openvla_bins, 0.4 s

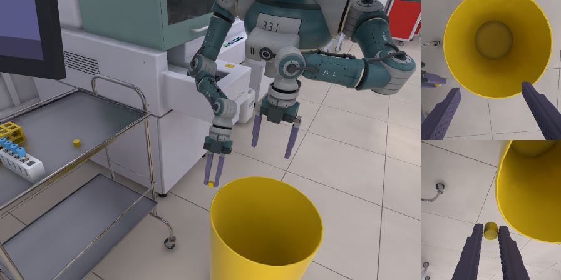R 4 129 853, -18 97 14, 96 20 -20, 20. L 160 20 727, -5 82 58, 87 32 -38, 80. Camera 1250, 5 -82 -58

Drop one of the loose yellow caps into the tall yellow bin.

186 163 156 133 89 101 0 128 128 128 128 128 128 255
